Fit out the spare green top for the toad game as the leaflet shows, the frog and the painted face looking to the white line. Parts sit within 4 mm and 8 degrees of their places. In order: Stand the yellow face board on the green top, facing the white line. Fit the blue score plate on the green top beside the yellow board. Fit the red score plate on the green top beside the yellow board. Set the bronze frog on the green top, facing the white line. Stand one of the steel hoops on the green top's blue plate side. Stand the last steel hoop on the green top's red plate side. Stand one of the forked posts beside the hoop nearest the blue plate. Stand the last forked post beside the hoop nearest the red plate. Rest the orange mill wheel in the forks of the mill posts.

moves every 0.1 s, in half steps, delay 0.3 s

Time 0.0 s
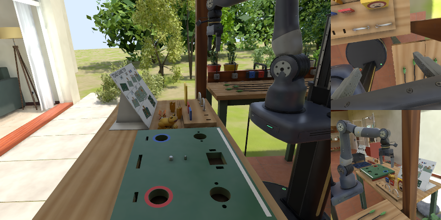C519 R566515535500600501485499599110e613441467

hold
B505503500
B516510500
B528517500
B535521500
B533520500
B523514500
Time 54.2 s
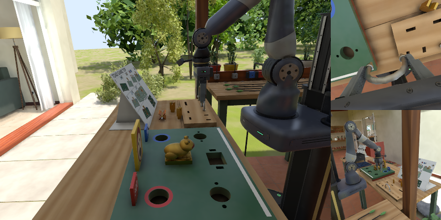C519 R533556442499600501500499600081e595440439

R485544408
R488562430
R493572457
R498562480
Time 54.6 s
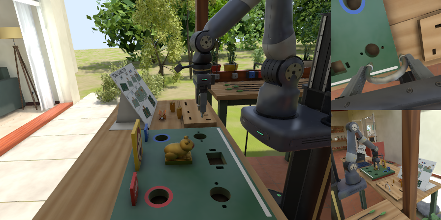C519 R529562421500600501500499600081e586442433

R499540495
R499518502
hold
hold
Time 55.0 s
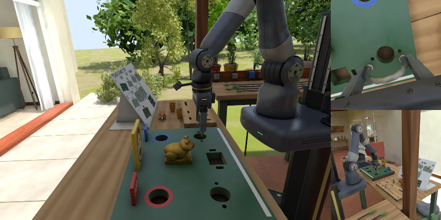C519 R528574415500600501500499600081e576446429

hold
hold
hold
R501498503
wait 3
R500504500
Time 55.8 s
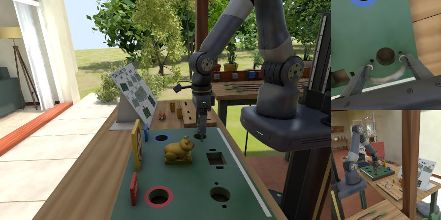C519 R528575415499600500500500600081e573447428

R500510500498500499500
R500510500
R499508502
R501508503
R502508501
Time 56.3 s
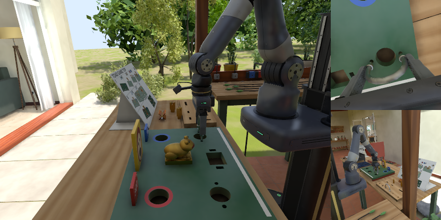C519 R528577415500600500500500600081e572448428

R502512501
R502516501
R502522501
R502526501
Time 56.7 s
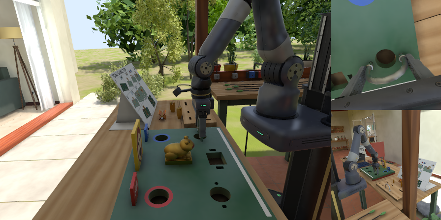C519 R528579415500600500500500600081e570448428

R502528501
R502526501
hold
hold
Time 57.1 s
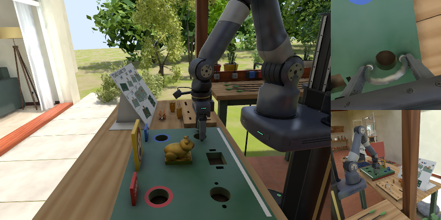C519 R528582415500600500500500600081e567450427

R502512501
R502504501498500499513
R502502501
hold
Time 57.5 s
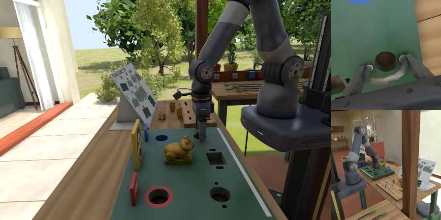C519 R528582415499600500500500600081e567450426

hold
R501496503
R501484503
R500468500
